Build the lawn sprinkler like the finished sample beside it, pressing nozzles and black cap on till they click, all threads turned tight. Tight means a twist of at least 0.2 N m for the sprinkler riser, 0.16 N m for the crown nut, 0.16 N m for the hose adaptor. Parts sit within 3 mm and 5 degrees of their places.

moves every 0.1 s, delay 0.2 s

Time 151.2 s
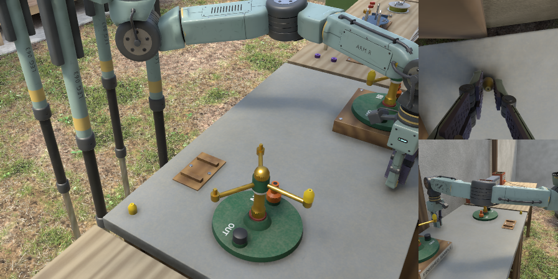C536 R601645414500600500435500424016e547583487

R461470498501503501500e494477516
R458472498501503501500
R456473497500503501500
R456475497500504501500
R455477497500504501500e493481508
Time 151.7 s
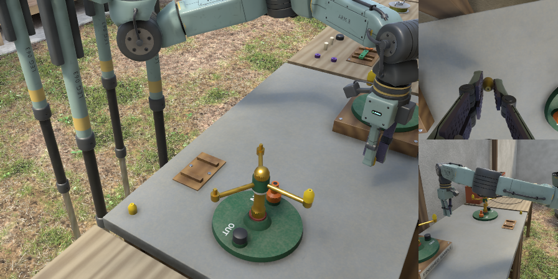C536 R583629413501600500431501428016e545571496

R453478497500504501500e496490506
R453478497500504501500e499498504
R454480497500503501500e499497502
R453482497501503501500e496489499
R451483496501503501500
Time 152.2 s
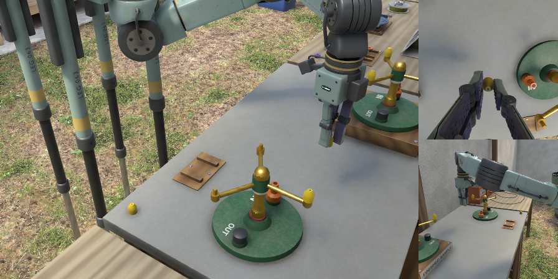C536 R558616412501600500426500433016e542564501

R454485496500503501500
R459490497e502504494
R465496498500502501500e505510492
R477503498
R490506499
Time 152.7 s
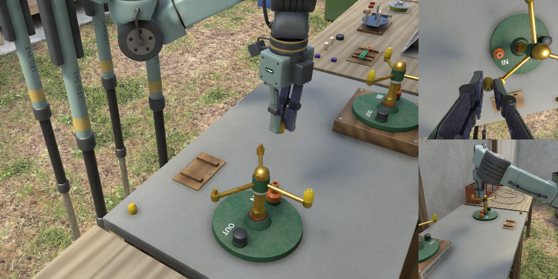C536 R533608410501600500423501436016e541560500

R497505500
R499502500
hold
hold
R500506500
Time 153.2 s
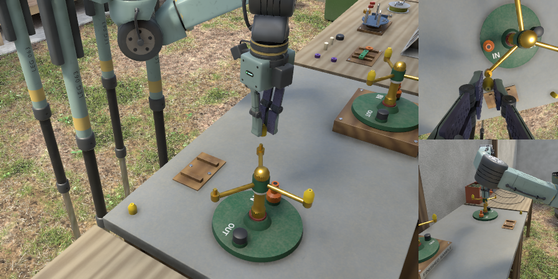C536 R526609410500600500422500437016e542562498

R500512500
R501514500
R501511499
R500508499
R500505500
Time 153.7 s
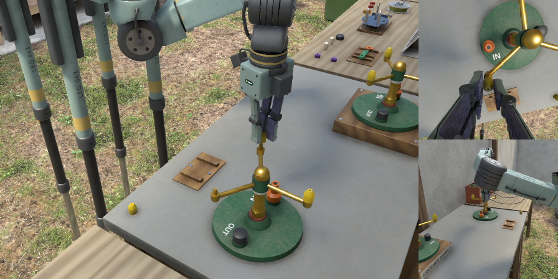C536 R527614410500600500422500437016e543564498

R500504501
R500505501499500500500
R500505501497500500500
R500505501496500501500
R500506500
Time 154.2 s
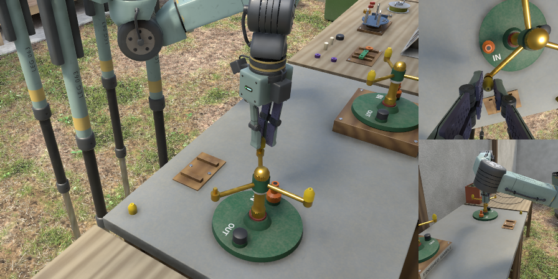C536 R526617410500600499422500437016e543566499

R500508500
R500507500500500500500
R500506500
hold
hold
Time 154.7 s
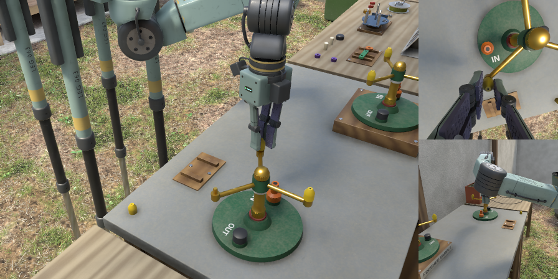C536 R526618410500600495422497437016e544568501

R500510500e500501500
R500514500e501503501
R501516500e501504500
R501515500e502507500
R500516500e502507500
R500515500
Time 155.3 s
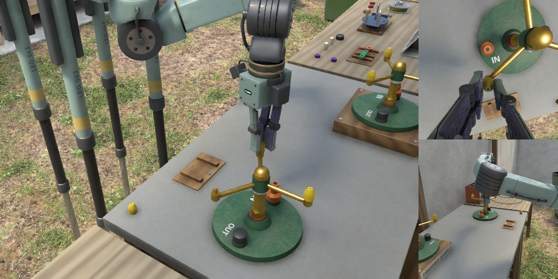C536 R526619410500600495422497437016e544568501

R500508500
R500503500
R500501500
hold
hold
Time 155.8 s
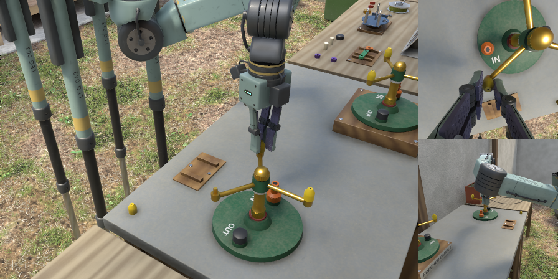C536 R526620410500600495422497437015e544568501

R500502500500500500518
hold
hold
hold
hold
hold
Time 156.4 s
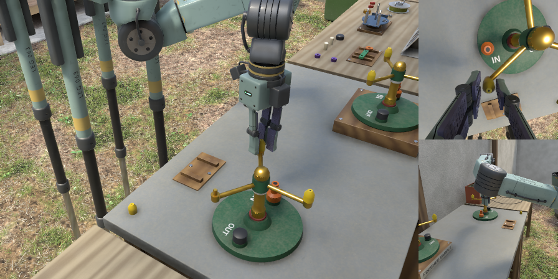C536 R526620410500600496422497437027e544568501

R500499500
R500491500
R500483500501500500500
R498479499
R493480499501500500500
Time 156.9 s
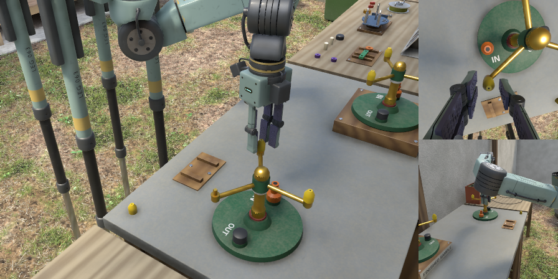C536 R526617410500600496422497437034e544568501

R479484496502500500500e495485489
R465490492e494483481
R455498490502500500500e497490476
R452506490e503506470
R454514490501501500500e503511468
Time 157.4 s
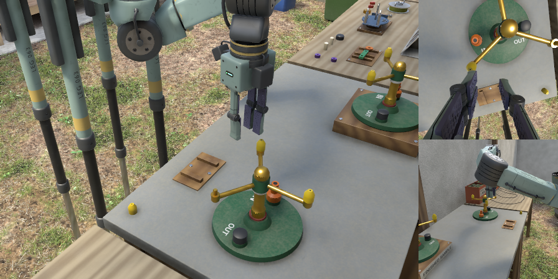C536 R515609408500600498422499437034e541561496

R453520490e499505468
R455523490e497501470
R458524491500500501500e499511467
R459527492e499520463
R458530491e496518462
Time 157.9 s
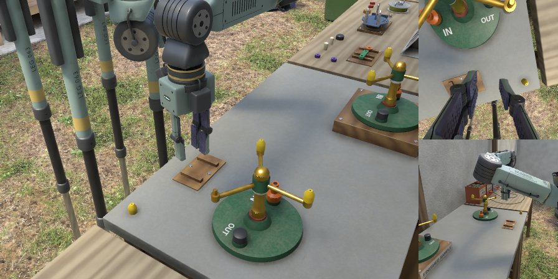C536 R490618403501600500422501438034e541562479

R459530491
R462529492
R467526493
R473522494
R483517496
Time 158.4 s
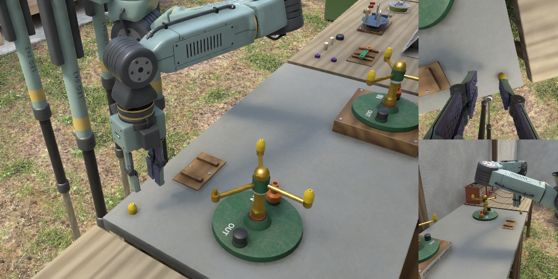C536 R468634398500600501422501438034e537570458

R492512499
R498506500
hold
R500500500
hold
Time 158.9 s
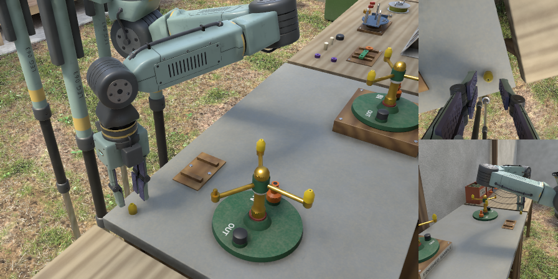C536 R461641397500600500422500438034e534573450

R500502500
R500509500e500501499
R500516500e500504498
R500517500
R500514500
R500508500
hold
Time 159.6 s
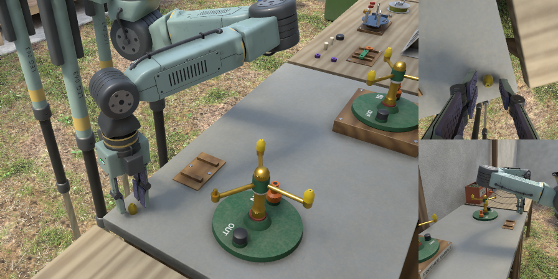C536 R461647397500600500422500438034e534575449

hold
hold
R500500500500500500466
hold
hold
hold
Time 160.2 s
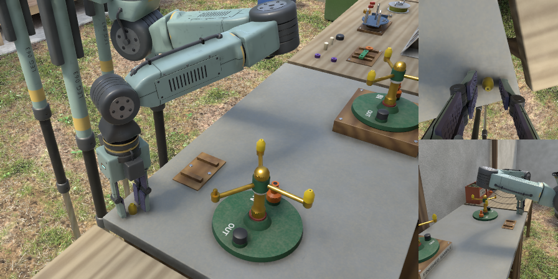C536 R461649397500600500422500438032e534576449

hold
hold
hold
hold
R500496500
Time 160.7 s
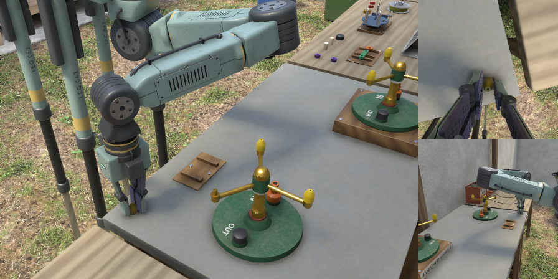C536 R461649397500600500422500438016e534576449

R501488500
R506477498500502500500
R514467493500503500500e502486511
R521462490500504500500e502484514
R527463488500506500500
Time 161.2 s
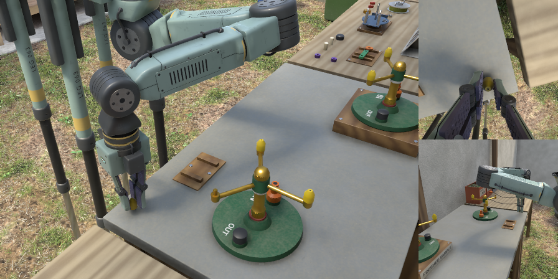C536 R462644397500600500421500439015e535574450

R531464486500506500500
R533466484500506499500
R534469484500507499500
R536470483500507499500e500492506
R537472483500506500500e499492504
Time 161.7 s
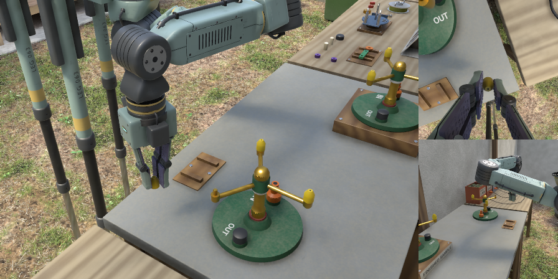C536 R477623390500600500415499447015e537569458

R537474483500505500500e499494502
R535480484500505499500e499497500
R532487486500504499500e499498499
R523496490
R512504495500501499500
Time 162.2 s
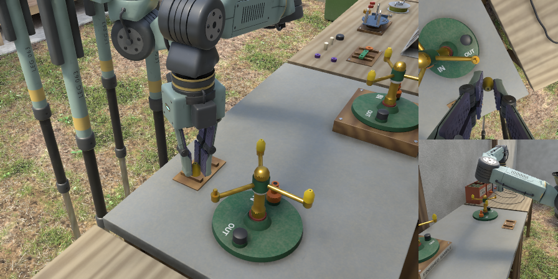C536 R497609380499600500410499457015e537566460

R504507497
hold
hold
hold
hold
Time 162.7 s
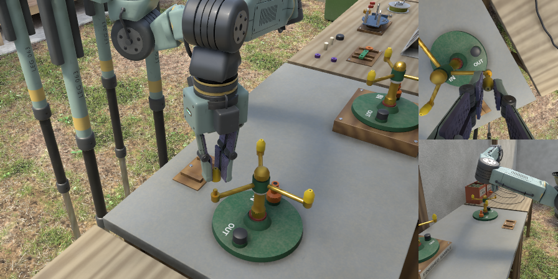C536 R503609377500600500409500459015e537567459

R500506500
R500512500
R500513500
R500511501
R500508501499500500500
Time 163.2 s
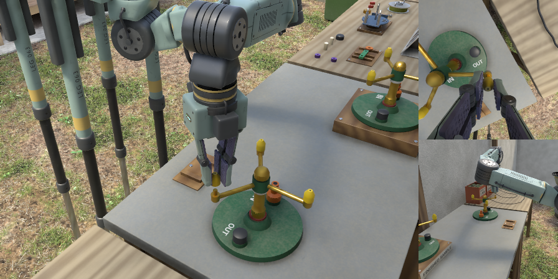C536 R503612377500600500409500459015e537568459

R500505500
R500504499500500500500
R499505499
R499505500501500498500
R499505500502500497500
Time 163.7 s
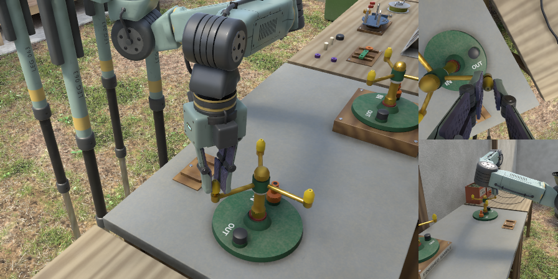C536 R503616377500600500409500459015e538571459

R499506500501500497500
R499507500
R500507500
R500506500501500501500
hold
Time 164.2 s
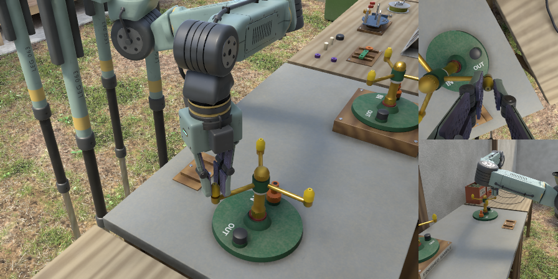C536 R503618377505600501409504459015e537570458

hold
hold
R499509500
R499513500e501502501
R499516500
R500517499
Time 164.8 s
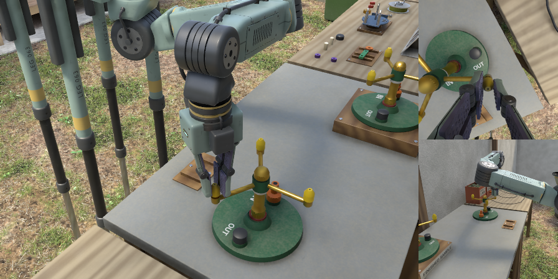C536 R503618377504600501409504459015e537571458

R500515499
R500514499
R499508500
R499503500
R499502500
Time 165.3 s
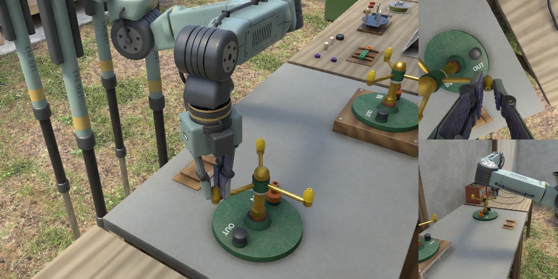C536 R503619377504600501409504459015e538570458

R499502499
hold
hold
R499502500500500500540
R499502500500500500540
R499502500500500500540
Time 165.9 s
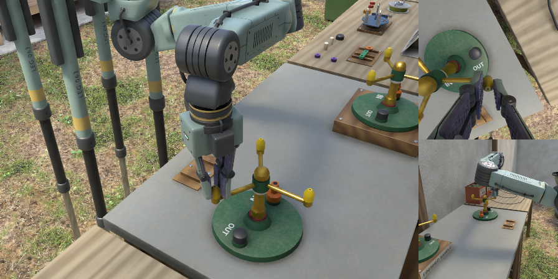C536 R503619377504600502409504459015e537570458

R500501500500500500540
R500500500
hold
hold
hold
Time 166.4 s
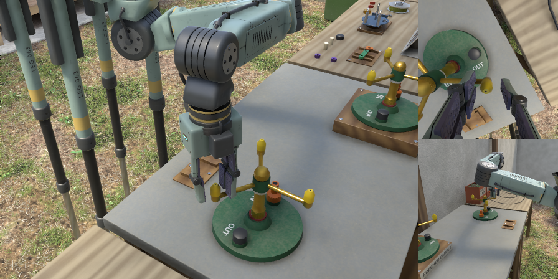C536 R503620377504600501409504459043e537571458

hold
hold
R500495500
R500487500
R497478505500500501500
R493470512e498485509
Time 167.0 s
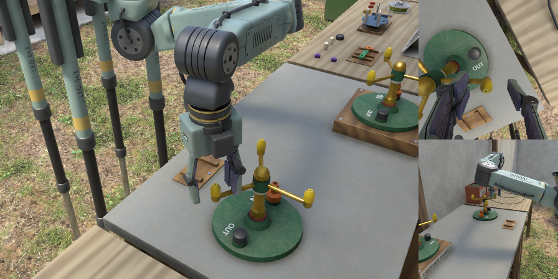C536 R503619377504600502409504459059e537570458

R488467521499500501500e499482515
R483469530499500502500e502485521
R480474536e503487523
R478480539e503489524
R479487537500500501500e503493522
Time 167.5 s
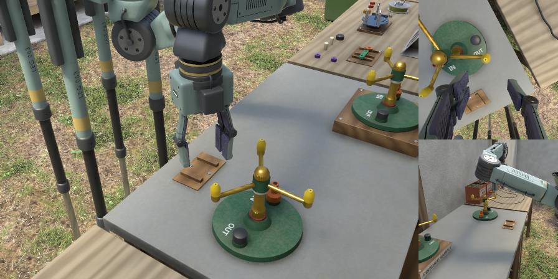C536 R498604386502600500409502459059e537563464

R481494533500500502500e504497520
R486501525
R493507514
R497508505
hold
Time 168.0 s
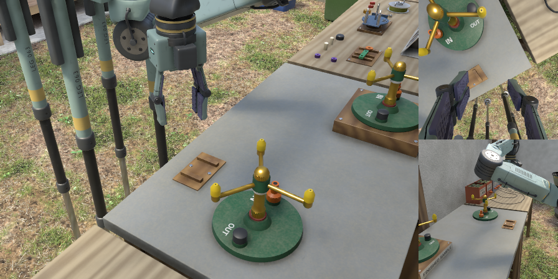C536 R488597404500600499409500459059e539559476

hold
hold
hold
hold
hold
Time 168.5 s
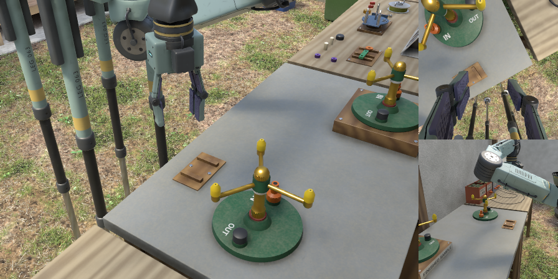C536 R487599406500600500409500459059e540560476

hold
hold
hold
hold
hold
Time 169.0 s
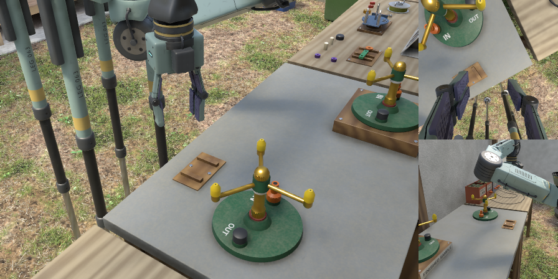C536 R487599406500600500409500459059e540560476

done
